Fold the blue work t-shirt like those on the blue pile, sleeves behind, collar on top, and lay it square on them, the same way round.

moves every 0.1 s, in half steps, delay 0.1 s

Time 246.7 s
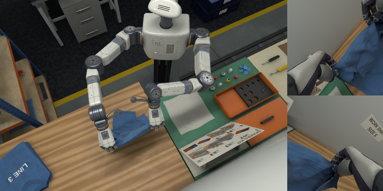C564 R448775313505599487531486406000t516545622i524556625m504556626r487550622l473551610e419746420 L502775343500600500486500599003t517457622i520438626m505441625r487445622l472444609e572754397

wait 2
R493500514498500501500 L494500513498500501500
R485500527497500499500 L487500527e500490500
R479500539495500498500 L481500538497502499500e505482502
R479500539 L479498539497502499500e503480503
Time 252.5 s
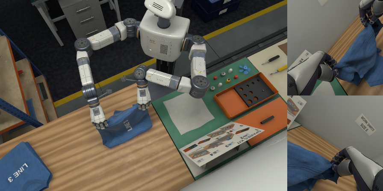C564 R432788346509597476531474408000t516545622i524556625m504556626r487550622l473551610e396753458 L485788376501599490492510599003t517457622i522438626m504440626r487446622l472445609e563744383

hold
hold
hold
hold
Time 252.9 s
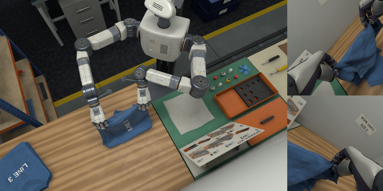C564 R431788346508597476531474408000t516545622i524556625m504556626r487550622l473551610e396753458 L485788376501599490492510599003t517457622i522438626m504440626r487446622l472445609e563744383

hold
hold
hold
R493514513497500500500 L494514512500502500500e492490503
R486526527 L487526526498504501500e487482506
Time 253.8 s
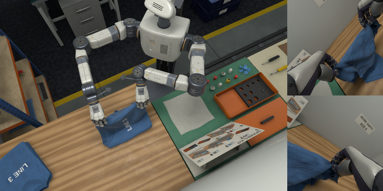C564 R428794352510596473530471409000t516545622i524556625m504556626r487550622l473551610e391756465 L482794381501599488496512599003t517457622i522438626m504440626r487446622l472445609e559740385

R482534532 L484534531497506500500
R481536533496500498500 L482534532500506500500
R481534533496500498500 L483534534500506500500i498520492
R482534535496500498500 L483536534498506501500
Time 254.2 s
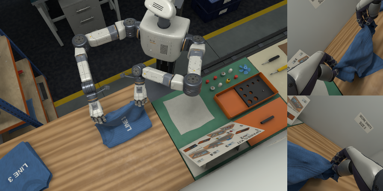C564 R425801358510595470530468410000t516545622i524556625m504556626r487550622l473551610e388760472 L479800387500599487500513599002t518457622i522438626m504440626r487446622l472445609e554742385

R483536534496500498500 L485536532497508500500
R482536532494500499500 L484536531497506500500
R482538532494500499500 L484536531497506500500
R482538532496500498500 L484538531498506501500
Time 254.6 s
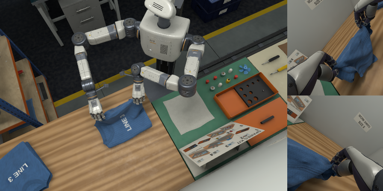C564 R421808365511594467530465411000t516545622i524556625m504556626r487550622l473551610e385764480 L475808393500599486505514599002t517457622i521438626m504441626r487446622l472445609e548746386

R484538531496500498500 L484538531498506501500e466518509
R484538531496500498500 L482538532498506501500e465518510
R484538531494500499500 L484538531497506500500e465518510
R482540532496500498500 L485538532497506500500e467522510
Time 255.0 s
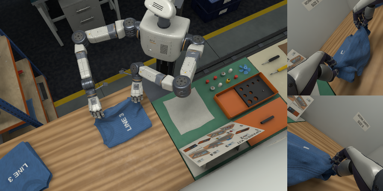C564 R418815371512592464529462412000t516545622i524556625m504556626r487550622l473551610e383767487 L472815399498599484508516598002t517456622i521438626m504441626r487446622l472445609e541750388

R482538532495500497500 L484536531498506501500
R484536531 L484536531498506501500e473540508
R487530526494500499500 L487530526e481552505
R491528520 L491528520497504500500e487558503
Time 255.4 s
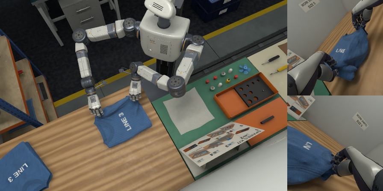C564 R414823377513591460529458414000t516545622i524556625m504556626r487550622l473551610e382770494 L468823406497598483512517598002t517456622i521438626m504441626r487446622l472445609e535755390

R491528517496500498500e499516518 L492526516e492560503
R490526516e501516517 L491526517497504500500e492558503
R490522516496500498500 L491524517e492556509
R491526517497500500500 L492526519498502501500e495558509
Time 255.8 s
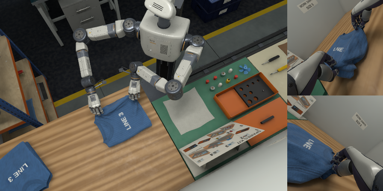C564 R412828381514590458528456415000t516545622i524556625m504556626r487550622l473551610e382773498 L467828409497598481515519597002t517456622i521438626m504441626r487446622l472445609e533767390

R491526517496500498500 L491524517497502502500e496558511
R491524515 L491522515e497554512
R493516511497500500500 L495516509497502500500e497536510
R497506505 Le500514503
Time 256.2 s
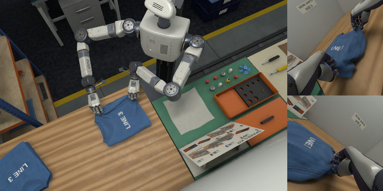C564 R411833384515589456528454416000t516545622i524556625m504556626r487550622l473551610e382778502 L465833413496598480516520597002t518456622i521438626m504441626r487446622l472445609e532778393

hold
hold
hold
hold
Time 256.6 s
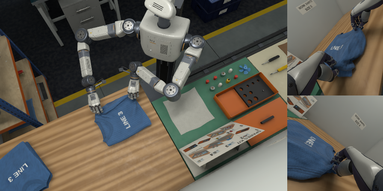C564 R410834385515588455528453416000t516545622i524556625m504556626r487550622l473551610e382779503 L465834413497598479516521596002t518456622i521438626m504441626r487446622l472445609e532780393

hold
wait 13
R507480487502500499500 L504480489499500496500e512508496
R514458473505500496500 L511460476499500493500e518498491
R517444464505500496500 L518448468498498488500e519478485
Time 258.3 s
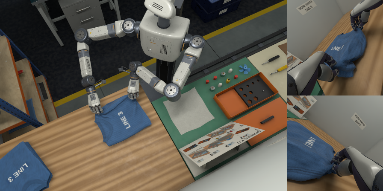C564 R411831383515588456528453416000t516545622i524556625m504556626r487550622l473551610e382778502 L465831412499598479517521596002t518456622i521438626m504441626r487446622l472445609e532780393

R515446465506498498500 L519446467498500488500e510444484
R517446466506498498500 L515446468498500488500e508418484
R515446468506498495500 L515446468497498490500e509404485
R518446465506500495500e501486482 L515446468497498490500e507398492
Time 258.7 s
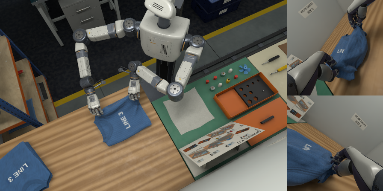C564 R415821376518590460527456414000t516545622i524556625m504556626r487550622l473551610e382772495 L469821405506597478518520596002t518456622i521438626m504441626r487446622l472445609e535771390

R518448465505500496500e504482466 L517448466498498488500e510400497
R520452464500500497500e505480465 L517452464497500490500e516408500
R519456462496500498500 L520456461495500494500e520420502
R521464463495500497500 L521462463495500497500e527430502
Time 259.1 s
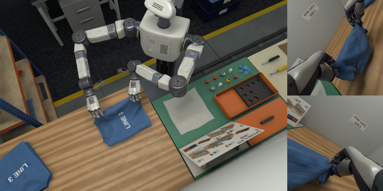C564 R418811369521590462526457414000t516545622i524556625m504556626r487550622l473551609e383768488 L472811398513596476519521596002t518456622i521438626m504441626r487446622l472445609e537752389

R520464461493500498500 L521462463493500498500e527448502
R522462460493500498500 L520462461493500498500e532462498
R522462460493500498500 L522462460493500495500
R520462461493500495500 L523464461495500497500
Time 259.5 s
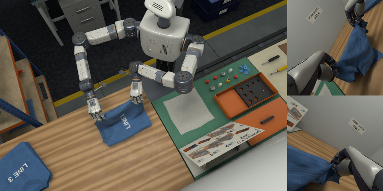C564 R423803361522588458526453415000t516545622i524556625m504556626r487550622l473551610e384766481 L477803390515595472519525595002t517456622i521438626m504441626r487446622l472445609e543741389

R520464461493500495500 L521464463495500497500
R520462461492500496500 L521462463493500498500
R520464461493500498500 L520464461492500496500
R522474460492500496500 L523474459492500496500
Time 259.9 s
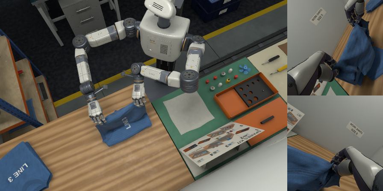C564 R427796353525585454525449418000t516545622i524556625m504556626r487550622l473551610e387765475 L481796382517593468519529594002t517456622i521438626m504441626r487446622l472445609e550736388

R524484456492500496500 L522484457491500495500
R525492454491500495500 L524490453491500495500e527488499
R525492454491500495500 L525492454491500495500e526488500
R524492456491500495500 L525492454492500496500e530490499
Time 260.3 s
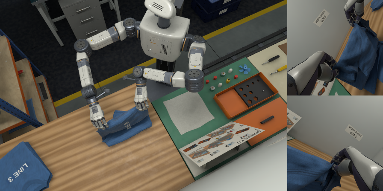C564 R432793345527582450523444421000t516545622i524556625m504556626r487550622l473551610e390766467 L486793373520591463521533592002t517456622i521438626m504440626r487446622l472445609e556733388

R525490454491502495500 L525490457491500495500
R524494456492502496500 L524490456489500496500
R522496457490500497500 L523496459491500495500
R513514472493500498500 L516514472492500496500
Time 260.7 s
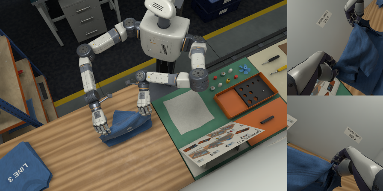C564 R437791335530578445521438424000t515545622i524556625m504556626r487550622l473551610e395769460 L491791364523587457522538590002t517456622i521438626m504440626r487446622l472445609e561732387

R506536488495500497500e511534491 L507536489492500496500
R497548500 L498550501492500496500
R497550502496500498500 L497552502492500496500
R498550501496500498500 L498550501492500496500e476524496
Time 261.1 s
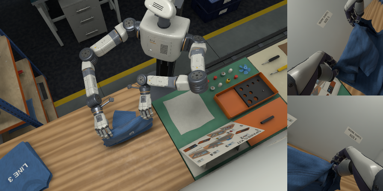C564 R438799333531575442520435426000t516545622i524556625m504556626r487550622l473551610e398777457 L492799362526584452523543587002t517456622i521438626m504440626r487446622l472445609e560736386

R501552502 L500550503492500496500
R496546508 L495546509e479536493
R491540517 L491540517
R487536523 L487536523
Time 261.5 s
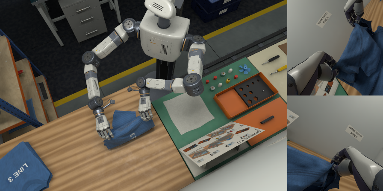C564 R437807334532575441519434427000t516545622i524556625m504556626r487550622l473551610e399785458 L492807363527582449524545586002t517456622i521438626m504440626r487446622l472445609e556741385

R487536523 L489536524
R487536523 L487538523
R489538522 L489538522
R489538522 L489536522
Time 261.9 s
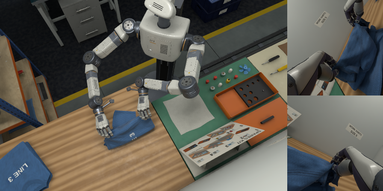C564 R435814338532575441519434427000t516545622i524556625m504556626r487550622l473551610e398791463 L489815367527582449524546586002t517456622i521438626m504440626r487446622l472445609e551747385

R489536522 L489534522
R493522513 L493524513
L497510505e490500503
hold
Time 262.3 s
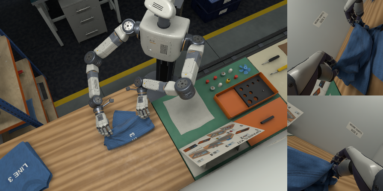C564 R433820342532574441519434427000t515545622i524556625m504556626r487550622l473551610e398797467 L487820371527582449524546586002t517456622i521438626m504440626r487446622l472445609e547752385

R500500500
hold
hold
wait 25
R500512503 L500512503
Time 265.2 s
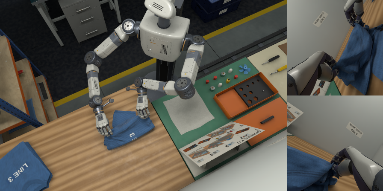C564 R433820342532575441519434427000t515545622i524556625m504556626r487550622l473551610e399797467 L487820371527582449524545586002t517456622i521438626m504440626r487446622l472445609e546752386

R498524504 L498524504
R497532505 L497532505
R497530505 L497530505
R498532504e511522504 L497530505
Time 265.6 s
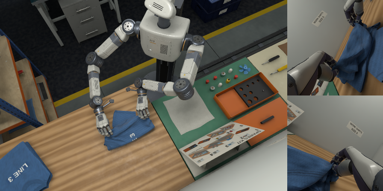C564 R433825342532575441519434427000t515545622i524556625m504556626r487550622l473551610e400800468 L487825371527582449524545586002t517456622i521438626m504440626r487446622l472445609e545754386

R498530507e509520508 L498530507
R491522515e500514516 L491522515503500500500
R486514527 L486512524504500502500
R482508532 L482506532505500503500
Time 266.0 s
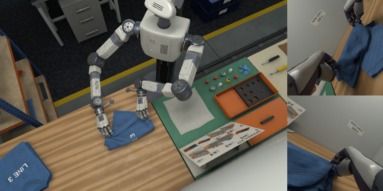C564 R432830345532575441519434427000t515545622i524556625m504556626r487550622l473551610e401804470 L486830373527582450523545586002t517456622i521438626m504440626r487446622l472445609e543759386

R483506534501500502500 L483506534505500503500
R482506532 L485508532505500503500
R484508531503500500500 L484508531505500503500
R484508531 L482508532504500502500e479506509
